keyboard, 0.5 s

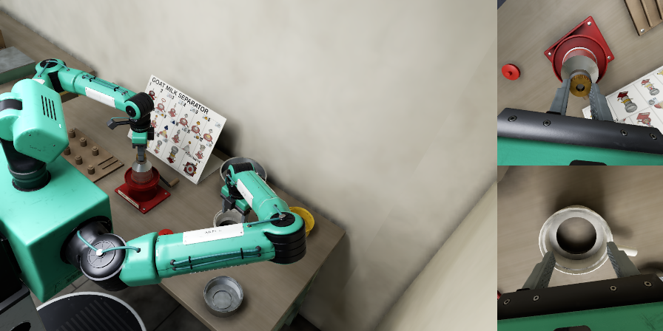R 108 1069 890, 1 100 -1, 73 -1 -69, 78. L -240 973 1056, 0 100 1, -13 -1 99, 29. Base. Camera 1171, 10 67 73, 99 -15 0

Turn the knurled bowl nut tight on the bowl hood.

L> s1 e14 x5
